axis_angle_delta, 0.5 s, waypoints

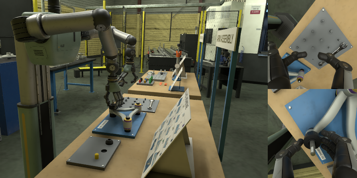R 378 89 81, 3 -1 -100, 95 -30 3, 50, tips 0 -35 145, 23 33 146, 0 33 146, -23 33 146. L 372 413 149, -1 0 -100, 72 70 -1, 27, tips 0 23 129, 23 -101 131, 0 -21 130, -23 -102 129. Base. Camera 857 -1073 499, -28 93 -24, 96 29 3

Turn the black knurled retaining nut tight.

right position: -0.1 0.1 0.0; rotation: 0.03 -0.01 -1.00 19.2; gripper: 3.0; thumb: 0.0 1.8 -0.4; index: 0.0 -0.9 -0.1; middle: 0.0 -0.9 -0.1; ring: 0.0 -0.9 -0.1
left position: 0.0 0.0 0.0; gripper: 2.7; thumb: 0.0 -0.1 0.0; index: 0.0 -0.3 -0.2; middle: 0.0 0.0 0.0; ring: 0.0 0.1 0.1
base: -0.1 0.0 0.0
